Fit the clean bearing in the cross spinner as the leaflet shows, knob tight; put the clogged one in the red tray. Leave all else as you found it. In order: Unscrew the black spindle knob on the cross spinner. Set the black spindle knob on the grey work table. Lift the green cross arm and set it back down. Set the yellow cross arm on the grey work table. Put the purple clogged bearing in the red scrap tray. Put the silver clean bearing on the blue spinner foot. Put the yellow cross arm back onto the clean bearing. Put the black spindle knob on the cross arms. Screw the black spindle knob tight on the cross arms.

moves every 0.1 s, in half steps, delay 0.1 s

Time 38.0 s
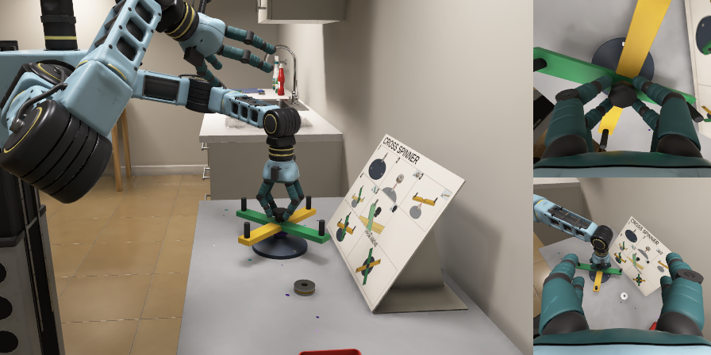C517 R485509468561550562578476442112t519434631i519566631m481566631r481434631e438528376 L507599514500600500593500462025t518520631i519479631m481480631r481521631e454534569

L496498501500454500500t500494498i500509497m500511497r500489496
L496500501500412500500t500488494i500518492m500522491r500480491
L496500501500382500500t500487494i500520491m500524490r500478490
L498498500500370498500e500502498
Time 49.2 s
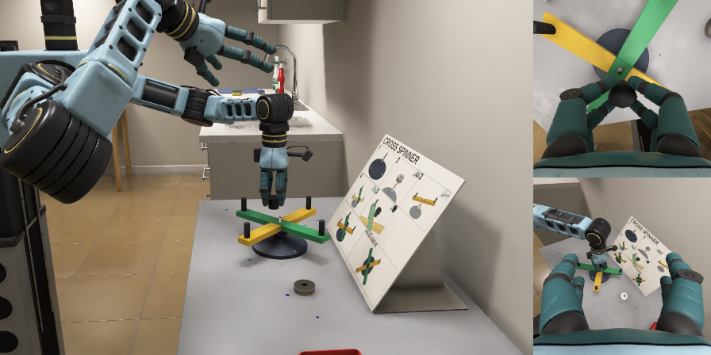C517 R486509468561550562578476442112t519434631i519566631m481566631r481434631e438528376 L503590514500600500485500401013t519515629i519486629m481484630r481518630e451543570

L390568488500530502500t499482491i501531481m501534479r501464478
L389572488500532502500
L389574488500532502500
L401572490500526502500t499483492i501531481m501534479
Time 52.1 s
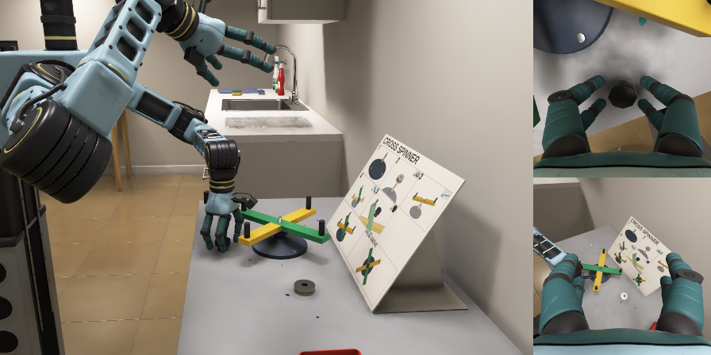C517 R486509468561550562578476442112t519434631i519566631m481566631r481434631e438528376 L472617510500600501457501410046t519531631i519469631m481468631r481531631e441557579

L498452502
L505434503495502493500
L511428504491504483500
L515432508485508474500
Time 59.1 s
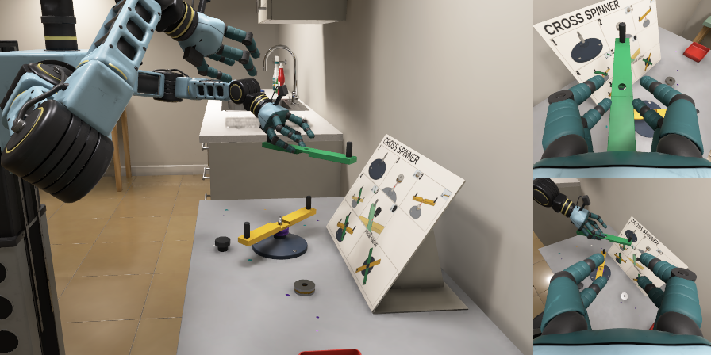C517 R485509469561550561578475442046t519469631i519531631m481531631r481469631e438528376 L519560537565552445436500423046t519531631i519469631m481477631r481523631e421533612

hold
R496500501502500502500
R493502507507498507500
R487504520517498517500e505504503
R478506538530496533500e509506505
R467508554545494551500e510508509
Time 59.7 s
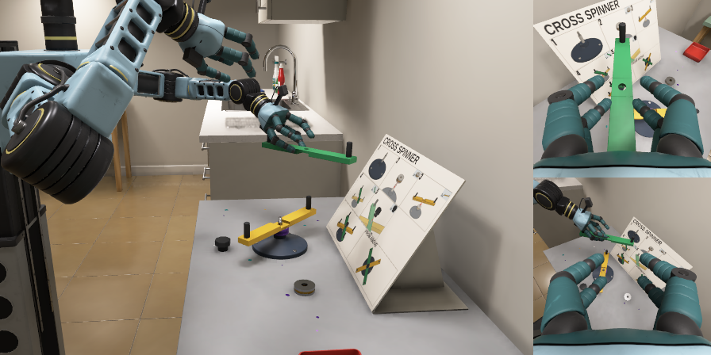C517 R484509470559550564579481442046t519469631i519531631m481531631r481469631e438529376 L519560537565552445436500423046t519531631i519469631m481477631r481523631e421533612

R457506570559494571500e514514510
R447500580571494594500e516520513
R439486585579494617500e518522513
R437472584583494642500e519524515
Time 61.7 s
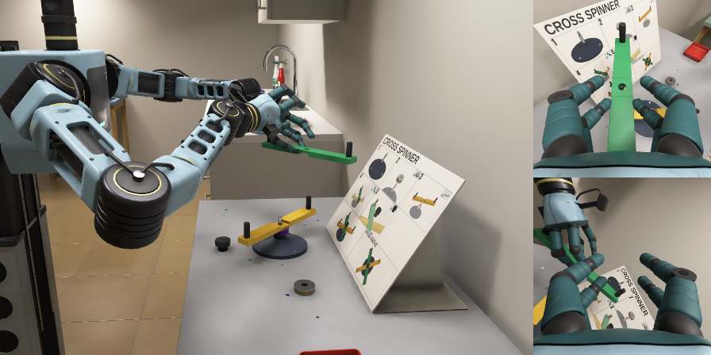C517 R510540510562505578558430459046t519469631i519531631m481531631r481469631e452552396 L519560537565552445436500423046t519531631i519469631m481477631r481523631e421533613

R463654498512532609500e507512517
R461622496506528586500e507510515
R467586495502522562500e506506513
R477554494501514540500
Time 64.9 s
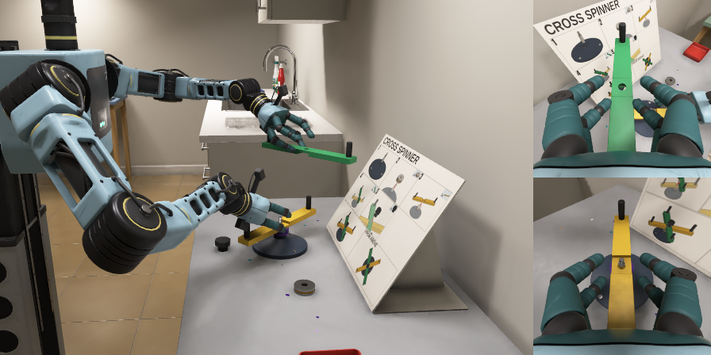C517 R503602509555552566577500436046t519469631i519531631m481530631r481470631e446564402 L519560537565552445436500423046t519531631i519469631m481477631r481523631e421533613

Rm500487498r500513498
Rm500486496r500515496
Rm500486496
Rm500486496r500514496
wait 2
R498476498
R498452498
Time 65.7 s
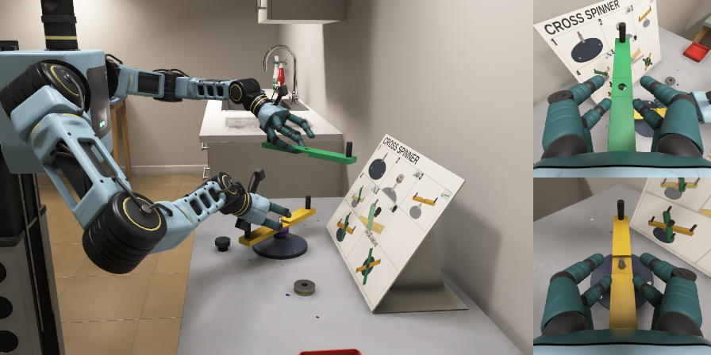C517 R503602509555552566577500436046t519469631i519531631m481523631r481477631e446564402 L519560537565552445436500423046t519531631i519469631m481477631r481523631e421533613

R496432503
R491430510
R474454537500496500500e522496523
R454484567500492500500e520516545
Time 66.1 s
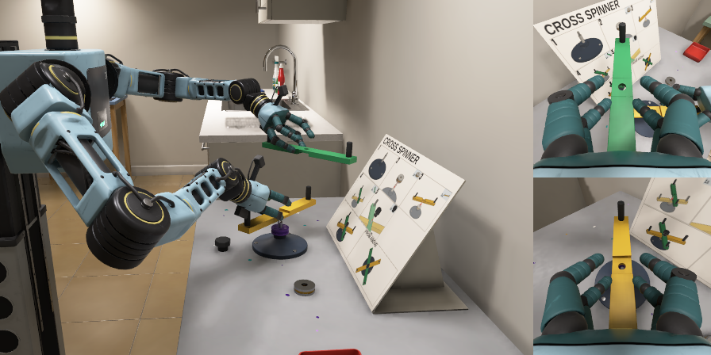C517 R503593510555552565577500436046t519469631i519531631m481523631r481477631e448562401 L519560537565552445436500423046t519531631i519469631m481477631r481523631e421533613

R442514589500486500500e515532564
R434532600500484500500e509540576
R432540603500482500500e503540581
R430542603500482500500e500538583
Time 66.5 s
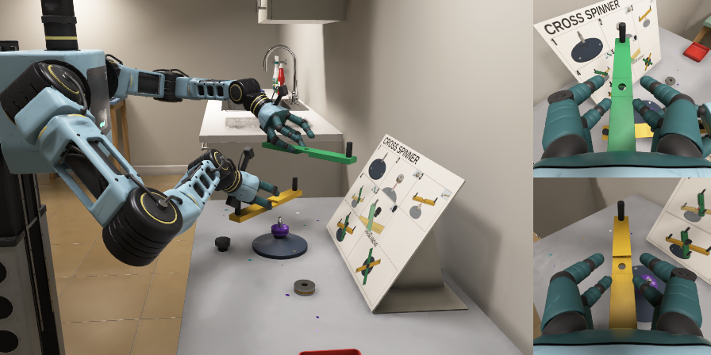C517 R495593523551552569581500441046t519469631i519531631m481523631r481477631e451566410 L519560537565552445436500423046t519531631i519469631m481477631r481523631e421533613

R430542603502482500500e496534584
R430544603502482500500e492530586
R430544603500482500500e490526587
R431546599500482500500e486522587
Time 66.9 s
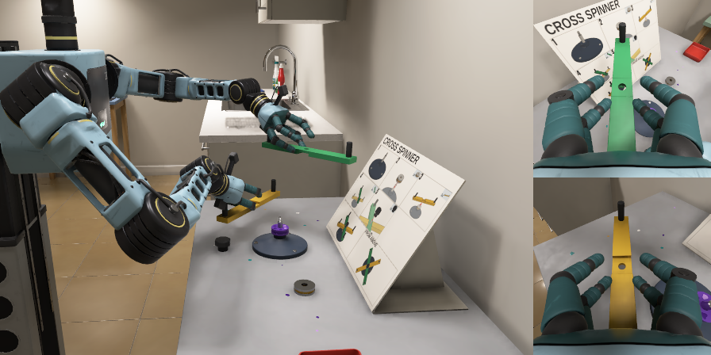C517 R483601541544552573586500449046t519469631i519531631m481523631r481477631e451572424 L519560537565552445436500423046t519531631i519469631m481477631r481523631e421533613

R445550580500486500500e482520572
R459552556e479518554
R474552529
R488546510
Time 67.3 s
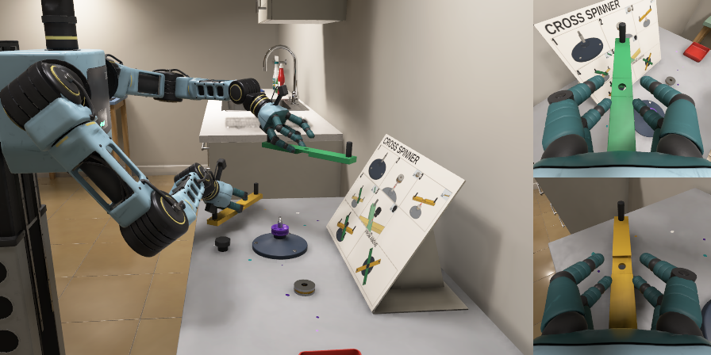C517 R474609556537552577590500456046t519469631i519531631m481523631r481477631e448576437 L519560537565552445436500423046t519531631i519469631m481477631r481523631e421533613

R494530501
hold
R497504496
hold
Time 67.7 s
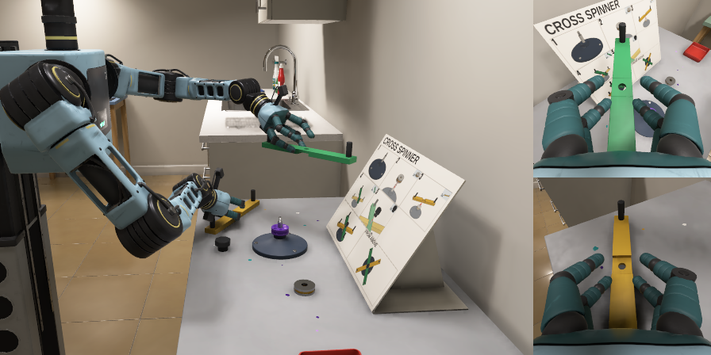C517 R472615558537552577590500457046t519469631i519531631m481523631r481477631e445578440 L519560537565552445436500423046t519531631i519469631m481477631r481523631e421533612

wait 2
L497498496
Rm500508500r500492500
Rm500511500r500489500
Rr500489500
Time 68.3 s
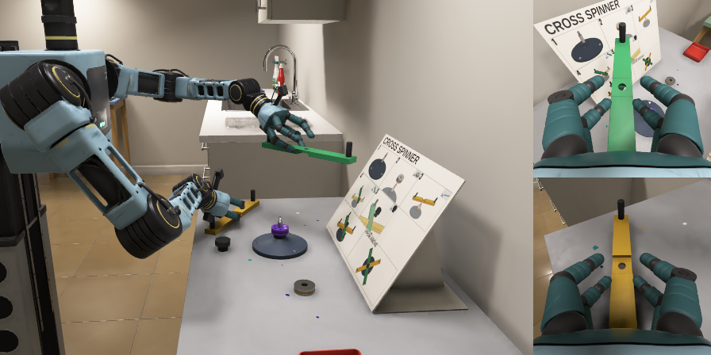C517 R472615558537552577590500457046t519469631i519531631m481523631r481477631e445578439 L519560537565551445436500423046t519531631i519469631m481477631r481523631e421533612

Rm500509500r500491500
Rm500502500r500498500
Rm500499500r500501500
hold
Rr500502500
hold
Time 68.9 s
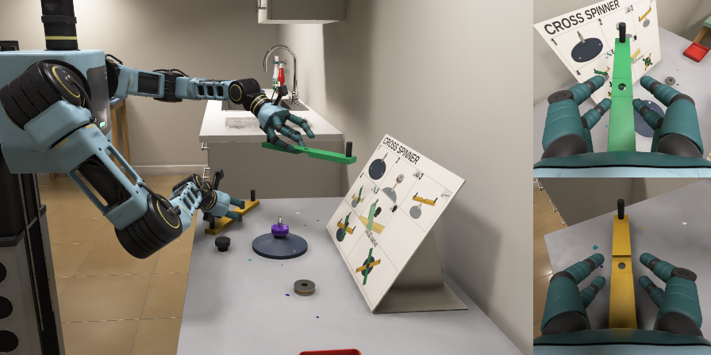C517 R472615558537552577590500457046t519469631i519531631m481532631r481468631e445578439 L519560537565551445436500423046t519531631i519469631m481477631r481523631e421533612

hold
R500476498t500497500i500503500m500502500r500498500
R503452493
R518434477498506500500
R535428456494514503500e532476472
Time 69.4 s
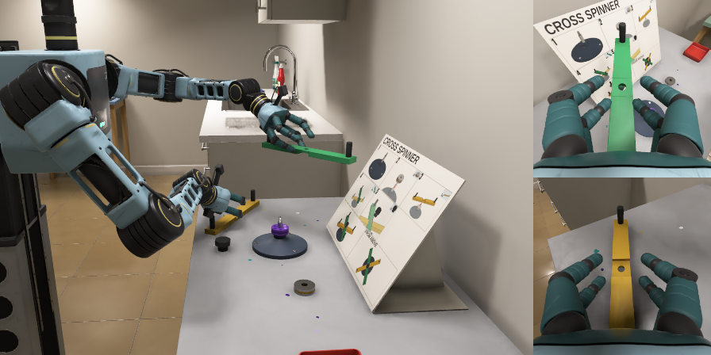C517 R473611557537552577590500457050t519467631i519533631m481533631r481467631e446577439 L519560537565551445436500423046t519531631i519469631m481477631r481523631e421533612

R554430434491524506500e533474466
R566436420487532508500e531474464
R572440413485536509500e525476467
R576442410486540511500e523474470
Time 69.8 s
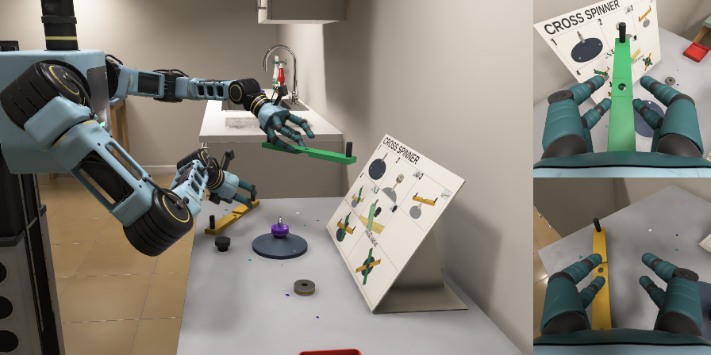C517 R482600546545558568583500445051t519466631i519534631m481534631r481466631e451573433 L519560537565551445436500424046t519531631i519469631m481477631r481523631e421533612

R578446408486540511500e522474474
R580452407488542510500e522474476
R581472405488542512500
R581492405488540512500
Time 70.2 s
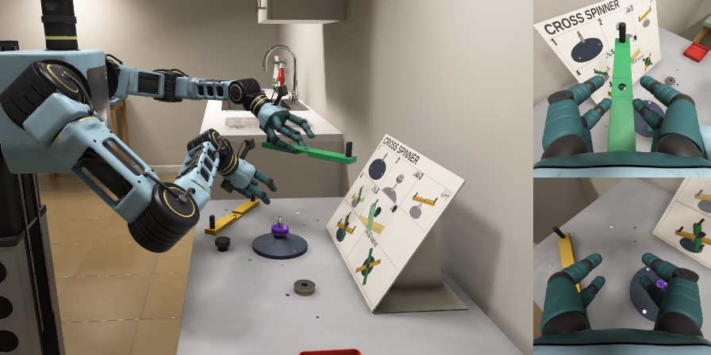C517 R496591531555566552568500427051t519466631i519534631m481534631r481466631e455569428 L519560537565551445436500424046t519531631i519469631m481477631r481523631e421533613

R571516415490536512500
R557530430491532510500
R535526456493522507500
R516516477
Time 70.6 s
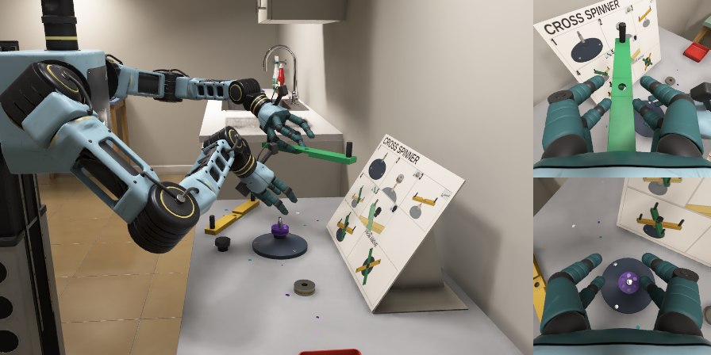C517 R508594517559572536553500415051t519466631i519534631m481534631r481466631e455568424 L519560537565552445436500423046t519531631i519469631m481477631r481523631e421533613

hold
R499500496
hold
hold
R498522498e497500496
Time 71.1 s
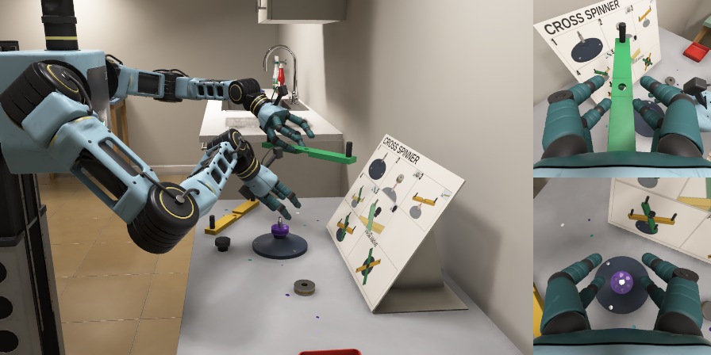C517 R509595515559573533550499413051t519466631i519534631m481534631r481466631e455568424 L519560537565551445436500423046t519531631i519469631m481477631r481523631e421533613

R498546500502498500500e491506495
R498558500e487512496
R500554498e488514498
R497536496
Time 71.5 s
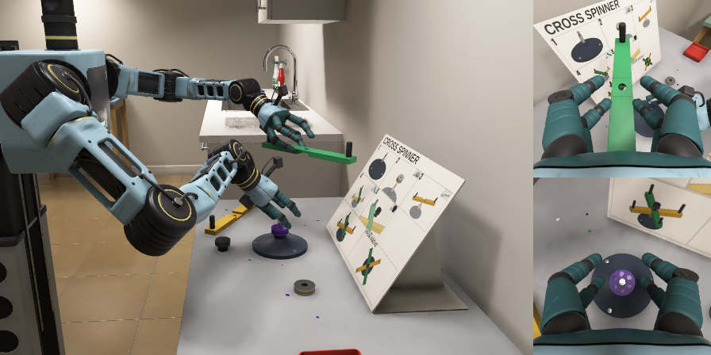C517 R509602516559573534550500414051t519466631i519534631m481534631r481466631e454569424 L519560537565552445436500423046t519531631i519469631m481477631r481523631e421533613

hold
hold
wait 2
Rm500490500r500510500
Rm500487498r500514498
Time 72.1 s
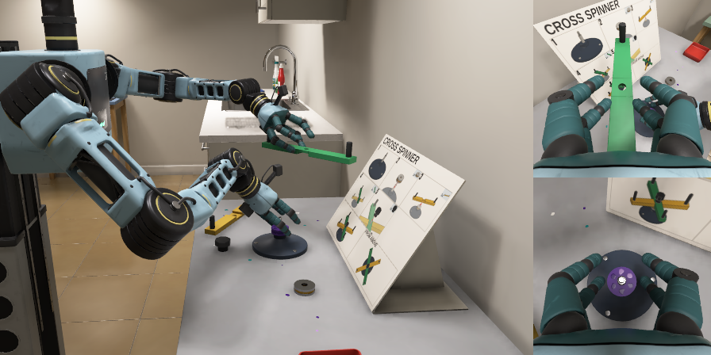C517 R509606515559573535551500414051t519466631i519534631m481534631r481466631e453570423 L519560537565551445436500423046t519531631i519469631m481477631r481523631e421533613

Rm500487498r500514498
Rm500486498r500514497
Rm500485497r500515497
hold
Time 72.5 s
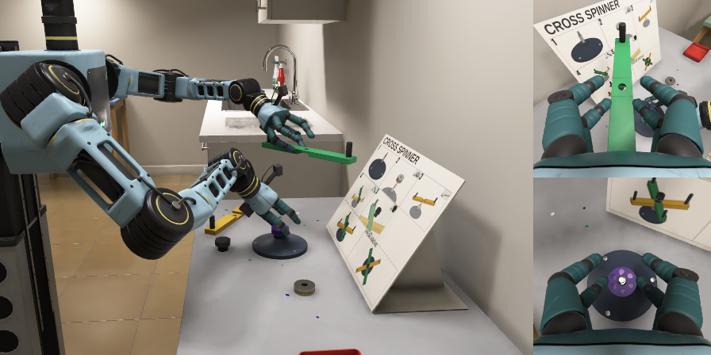C517 R509606515559573535550500414051t519466631i519534631m481527631r481473631e453570423 L519560537565551445436500423046t519531631i519469631m481477631r481523631e421533613

Rm500486496
Rr500514496
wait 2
R498476498
R498452498
R500434498
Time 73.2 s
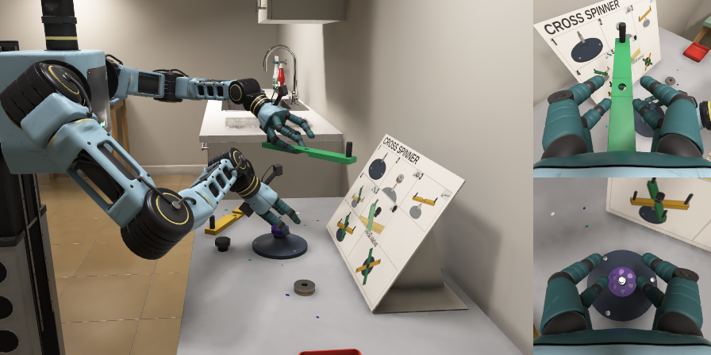C517 R509606515559573534550500414051t519466631i519534631m481527631r481473631e453570423 L519560537565551445436500423046t519531631i519469631m481477631r481523631e421533613

R499428494
R502430475500502498500e516476485
R506440450500506500500e510476466
R513464419500512500500e496480442
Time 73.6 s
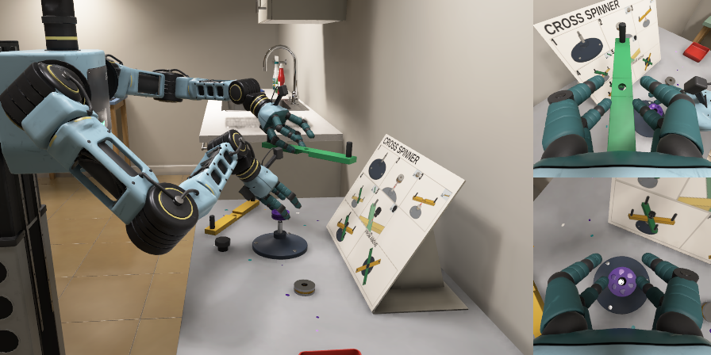C517 R509594514559573534550500414051t519466631i519534631m481527631r481473631e455567423 L519560537565551445436500424046t519531631i519469631m481477631r481523631e421533613

R516490392500518500500e481486424
R517508375500520500500e469488412
R516514369500522500500e462484409
R518516367500524500500e459480412
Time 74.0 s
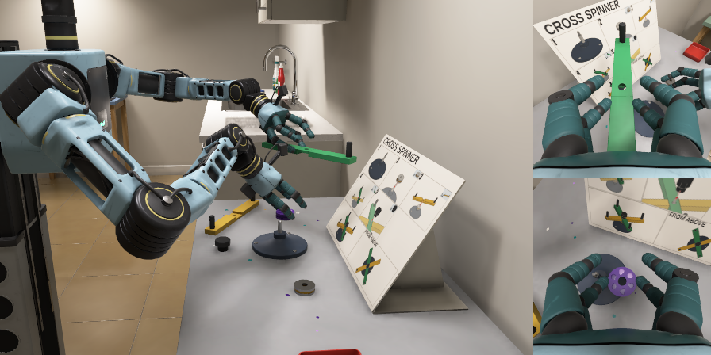C517 R512590498562573529543500410051t519466631i519534631m481527631r481473631e453564411 L519560537565551445436500424046t519531631i519469631m481477631r481523631e421533613

R518516367498524500500e455474416
R518516367498524500500e454468421
R518514369498524500500e457462426
R518514369500524500500
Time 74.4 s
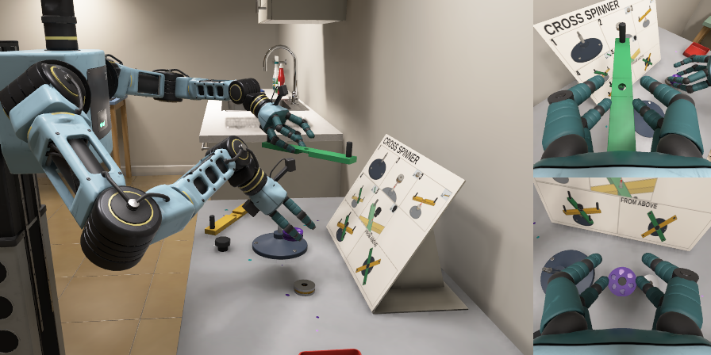C517 R515593476565573521530500405051t519466631i519534631m481527631r481473631e445560396 L519560537565551445436500424046t519531631i519469631m481477631r481523631e421533613

R518514369500524500500
R518514369500522500500
R518514369498522500500
R518514369498524500500
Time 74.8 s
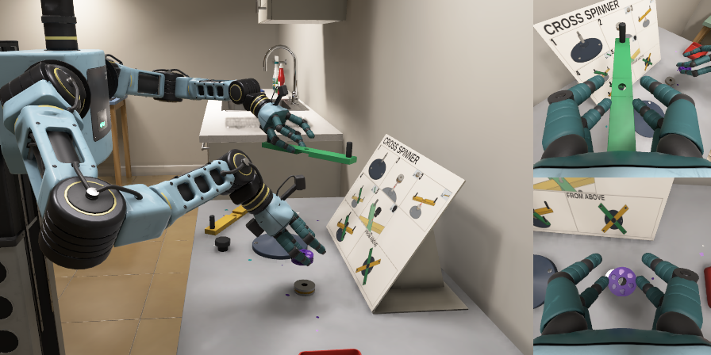C517 R519596453567573512517501402051t519466631i519534631m481527631r481473631e437553384 L519560537565552445436500424046t519531631i519469631m481477631r481523631e421533613

R518514369498524500500
R519514371498524498500e472448466
R519512371500524498500
R519512371500522500500
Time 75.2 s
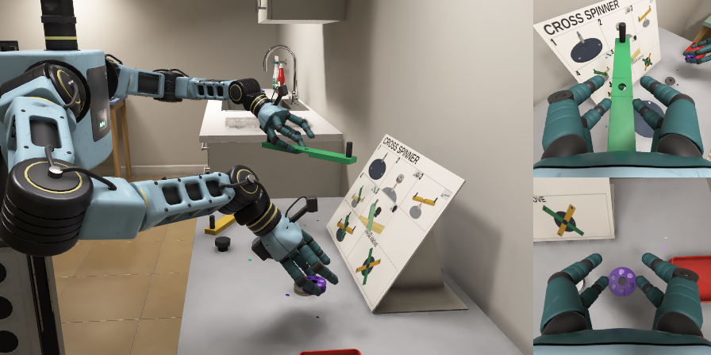C517 R523599431568573503504500400051t519466631i519534631m481527631r481473631e431544377 L519560537565552445436500424046t519531631i519469631m481477631r481523631e421533613

R516512369500522500500
R516512369500524500500
R516514369498524500500
R518514369498524500500
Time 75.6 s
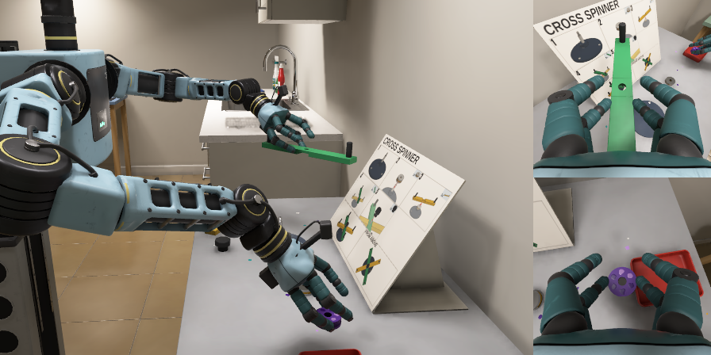C517 R526601411568573495492501400051t519466631i519534631m481527631r481473631e427536373 L519560536565552445436500424046t519531631i519469631m481477631r481523631e421533612

R518512377498522500500
R512506413
R505502457500508498500
hold
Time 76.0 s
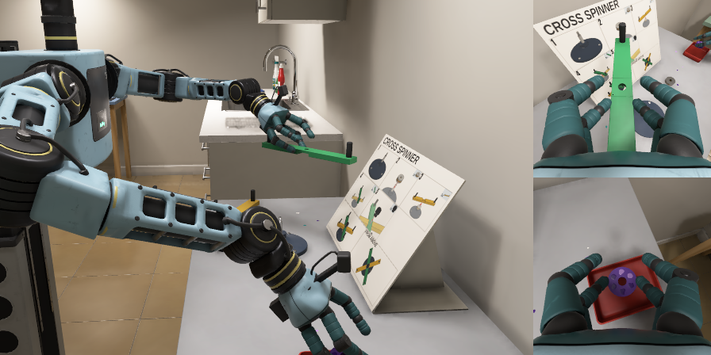C517 R529604388567573486479500402051t519466631i519534631m481527631r481473631e426534372 L519560536565552445436500423046t519531631i519469631m481477631r481523631e421533612

hold
hold
hold
hold
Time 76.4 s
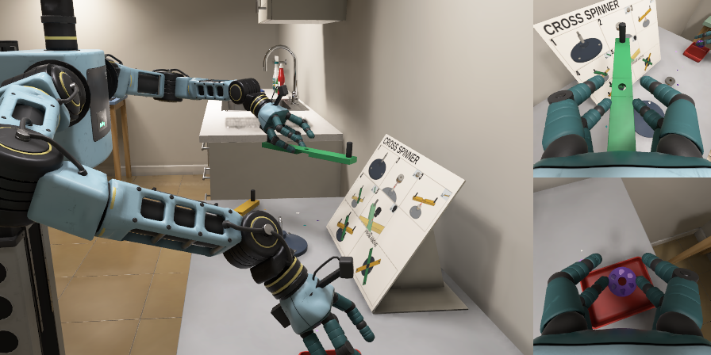C517 R530604386567573485477500403051t519466631i519534631m481527631r481473631e426534372 L519560536565552445436500423046t519531631i519469631m481477631r481523631e421533612

hold
R496496503
hold
hold
R496498503
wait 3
R492512503
R487528506
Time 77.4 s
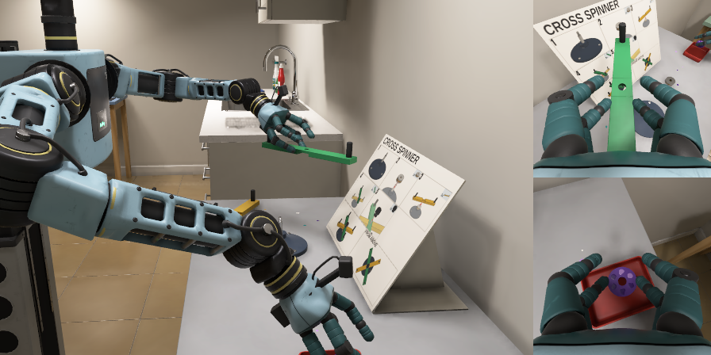C517 R530604386567573485477500403051t519466631i519534631m481527631r481473631e426534372 L519560536565552445436500423046t519531631i519469631m481477631r481523631e421533612

R487538506
R493538505
R496536503
R496536503
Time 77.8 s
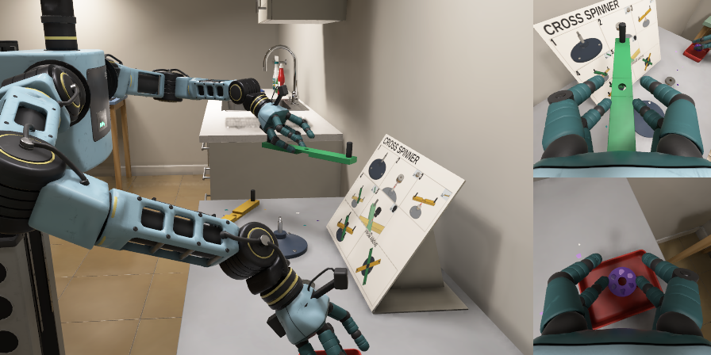C517 R528609387567573485477500403051t519466631i519534631m481527631r481473631e426537373 L519560536565552445436500423046t519531631i519469631m481477631r481523631e421533612

R496524501
hold
hold
hold
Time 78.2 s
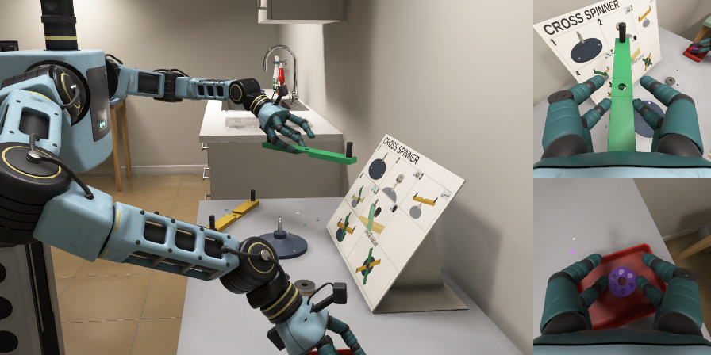C517 R528615387567573485477500403051t519466631i519534631m481527631r481473631e426540374 L519560536565552445436500423046t519531631i519469631m481477631r481523631e421533612

Rm500507500r500494500
Rm500512500r500488500
Rm500512500r500488500
hold
R498500500m500501500r500499500
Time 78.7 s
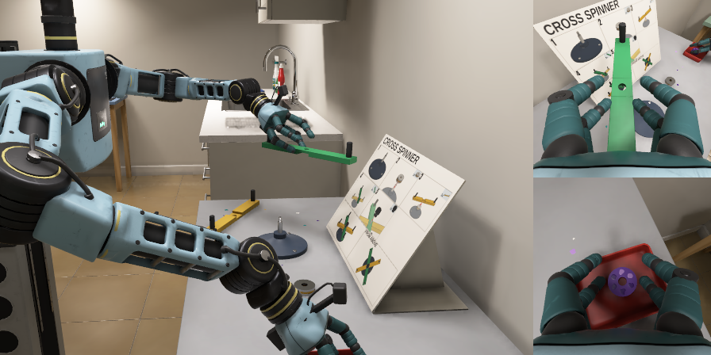C517 R528615387567573485477500403051t519466631i519534631m481536631r481465631e426540374 L519560536565552445436500423046t519531631i519469631m481477631r481523631e421533612

Rm500497500r500503500
Rm500496500r500504500
hold
hold
